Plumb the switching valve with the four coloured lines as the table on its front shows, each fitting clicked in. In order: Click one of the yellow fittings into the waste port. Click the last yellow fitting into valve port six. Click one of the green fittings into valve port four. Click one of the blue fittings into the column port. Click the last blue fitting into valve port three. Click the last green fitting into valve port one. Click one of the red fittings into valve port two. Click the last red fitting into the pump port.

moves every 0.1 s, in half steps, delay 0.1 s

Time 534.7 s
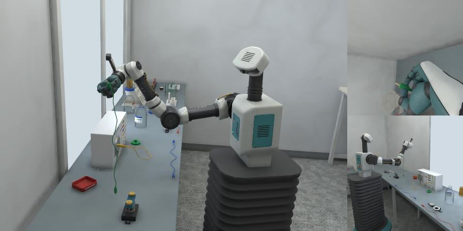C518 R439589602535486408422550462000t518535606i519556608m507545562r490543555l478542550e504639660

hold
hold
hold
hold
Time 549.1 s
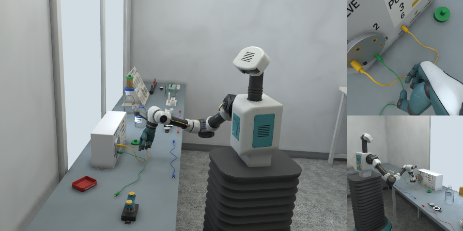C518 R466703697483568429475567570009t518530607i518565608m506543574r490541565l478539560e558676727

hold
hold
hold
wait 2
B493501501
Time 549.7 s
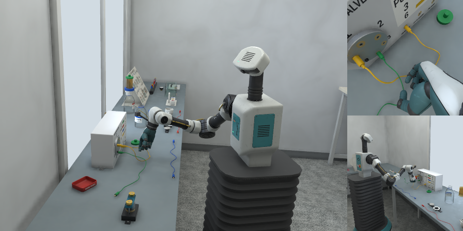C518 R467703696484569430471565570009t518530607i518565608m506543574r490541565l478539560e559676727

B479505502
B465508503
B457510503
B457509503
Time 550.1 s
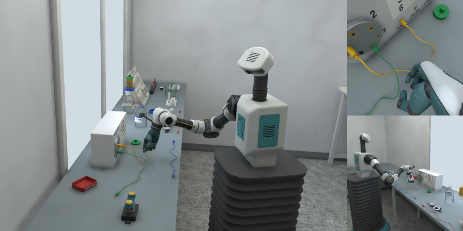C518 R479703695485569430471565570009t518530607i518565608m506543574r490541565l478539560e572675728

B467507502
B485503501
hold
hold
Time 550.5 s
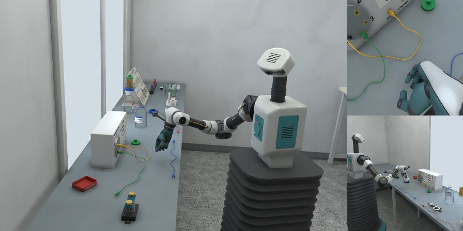C518 R489702694485569429470565570009t518530607i518565608m506543574r490541565l478539560e580677725

hold
R508492499
hold
hold
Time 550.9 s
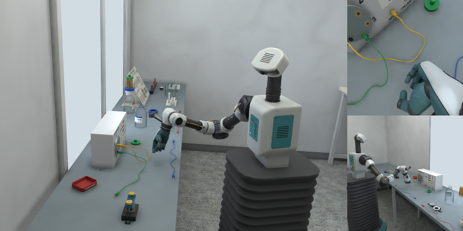C518 R487703694485569429470565570009t518530607i518565608m506543574r490541565l478539560e580676727

hold
hold
hold
hold
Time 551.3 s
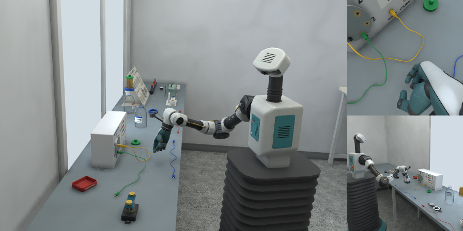C518 R487703694485569429470565570009t518530607i518565608m506543574r490541565l478539560e580676726

R506496495503494502500t499496500i499503500
R509498491505488506500
R515498486509478511500i500502500
R521500481514468515500
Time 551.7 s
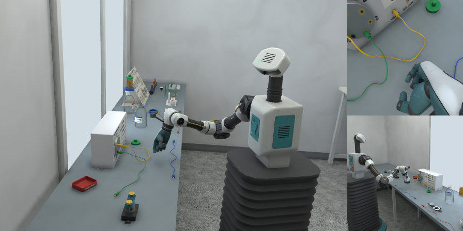C518 R489703693488571431463562569014t517526607i517567608m506543574r490541565l478539560e581676727

R526500474519458519500
R528502471521454523500
R530502470521452523500
R531502471521452523500
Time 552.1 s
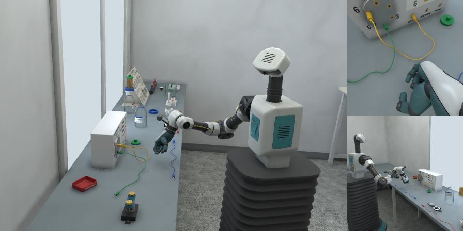C518 R495704689497579439435545561014t517526607i517567608m506543574r490541565l478539560e588677729

R532500469521452523500
R532502469521450523500
R531502468521450523500
R531502468521450523500
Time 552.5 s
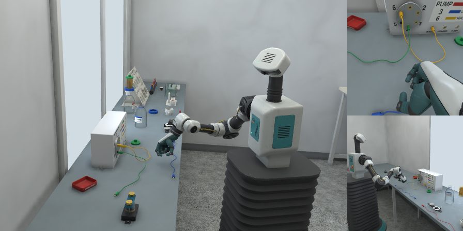C518 R501705684503587451412526539014t517526607i517567608m506543574r490541565l478539560e594677730

R532502469521452523500
R532502469521452523500
R530502470519456521500
R526502474516460519500
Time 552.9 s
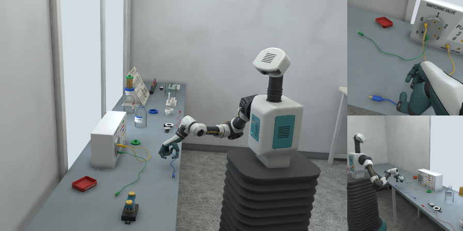C518 R507706679503593465401507510014t517526607i517567608m506543574r490541565l478539560e601678730

R519502481512472514500
R512500487509482509500
R504500491505490504500
R502498494502496501500
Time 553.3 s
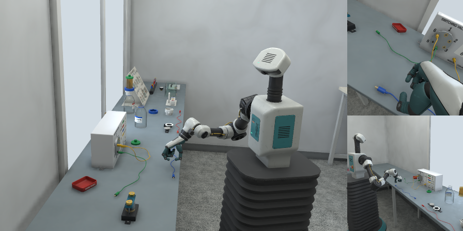C518 R510707676501596471400500496014t517526607i517567608m506543574r490541565l478539560e604679730

hold
hold
hold
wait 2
R498500496
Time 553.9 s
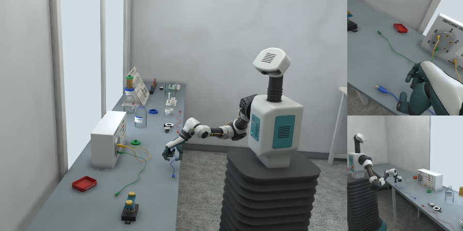C518 R510707676501596471400500495014t517526607i517567608m506543574r490541565l478539560e604679730

hold
hold
hold
R501506488
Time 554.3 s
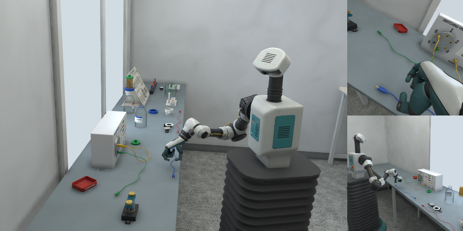C518 R510707676501596471400500495014t517526607i517567608m506543574r490541565l478539560e604679729

R503518480500502500500
R505532466500506500500
R506540455500508500500
R507548450500506500500
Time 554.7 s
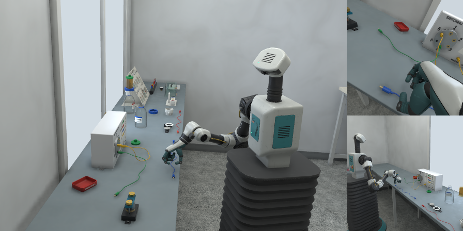C518 R511712672500596471400500498014t517526607i517567608m506543574r490541565l478539560e606689717

R507552453501506498500
R505546466
R504534481
R502522494
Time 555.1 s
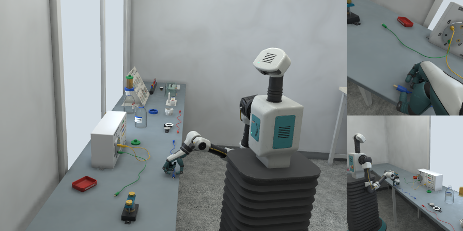C518 R512722664500596471400500501014t517526607i517567608m506543574r490541565l478539560e611702689

R501514498
R500506497
hold
hold
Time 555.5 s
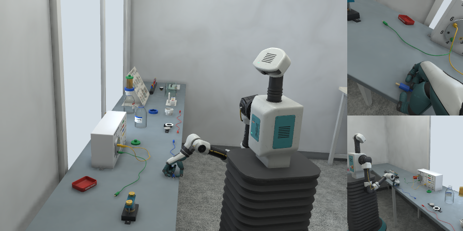C518 R512725664500596471400500501014t517526606i517567608m506543574r490541565l478539560e612702688

hold
Rt501505500i501495500
hold
Ri500495500
Rt500502500i500495500
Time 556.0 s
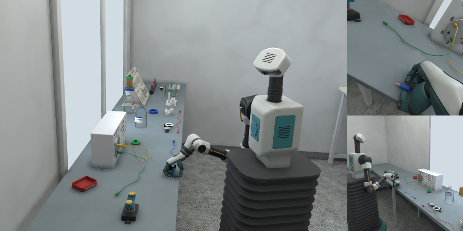C518 R512725663500596471400501501008t518530606i518563608m506543574r490541565l478539560e612702688

Ri500495500
Rt500502500i501495500
Rt500503500i501495500
Ri500499500
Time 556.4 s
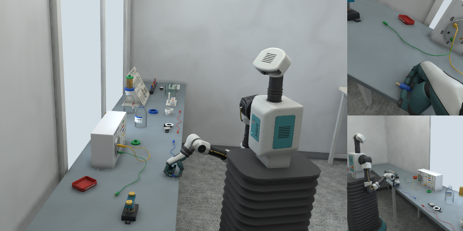C518 R512725663500596471400500501004t518532606i518558608m506543574r490541565l478539560e612702688

Rt501507496i501492495m500500499l500500499
Rt502519488i504482486m500500497r500500497l501501498
Rt504527480i507475478l501501497
Rt504527481i506475479m500500497r500500497
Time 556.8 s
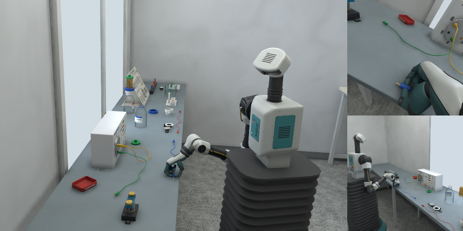C518 R512725663500596471400501501000t518535605i519556607m506543573r490541565l479539559e612702688

R501498498t504526482i506475481m500500497r500500497l501500498
Rt502522486i505478485m500500497l500500498
R500500497t502518489i504481487m500500497r500500497l500500498
Rt501514492i503484490m500500497l500500498
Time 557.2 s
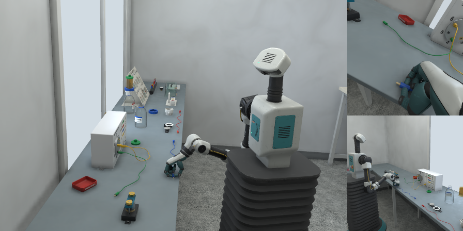C518 R512725663500596471400500501000t518536606i519556608m506544569r490541561l479540555e612702688

Rt502516490i504482488m500500497r500501497l500501498
Rt502519488i504480486m500500497l500501498
Rt503522485i505478483m500500497r500501498l500501498
Rt504525483i506476481m500501498r499501498
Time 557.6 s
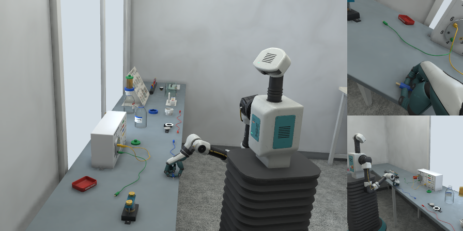C518 R512725663500596471400500501000t518535605i519556607m506544565r490541557l479541552e612702688

Rt504527480i507474478l500501499
R500498497t504528479m500501499r499501499
R501494498i507473477
R501488498t504527480i507473478
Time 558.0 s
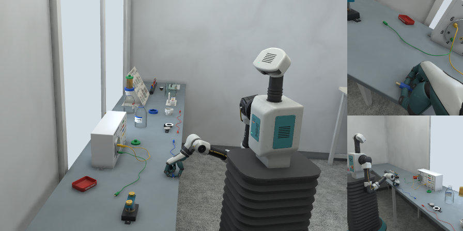C518 R512725663500596471400500501000t518536605i519556607m506545563r490542556l478542551e612702688

R495474494497500500500t503523483i506476481m500501499r500501499l500500499
R485458489494500501500t503520487i505479485m500501498r500501498l500501498
R471442479487500501500t502516490i504482488
R457434471481498499500t501512493i503486491r500501499
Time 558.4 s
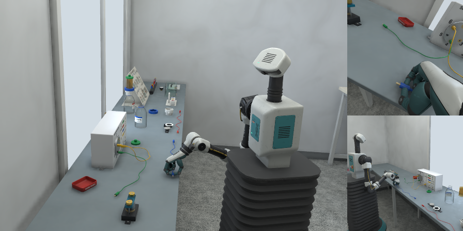C518 R510719662500595468400500501000t518536606i519556608m506546561r490543554l478542550e607702689

R444430461476498500500m500500501l500500501
R433428456473498500500r500500501
R433426453471498499500
R434420454471496499500
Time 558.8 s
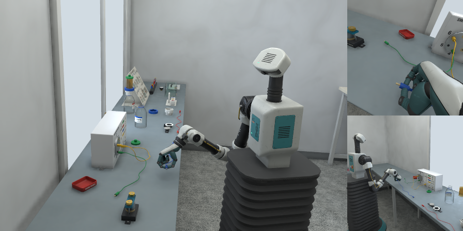C518 R501707655501589455400501500001t518535606i519556608m506546561r490544554l477543550e595702689

R442416458471496499500
R450410461474494498500
R456406463474494498500
R459402465477492498500
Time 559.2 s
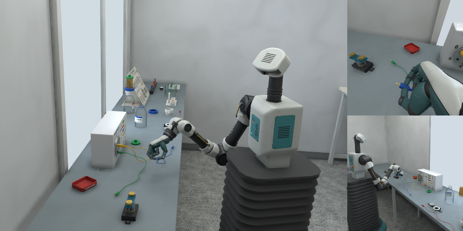C518 R488691646504579439400502497001t518535606i519556608m506546562r490543555l477543550e577697688

R462400467477492498500
R465398467477492498500
R472396470477492498500
R481392471478490499500
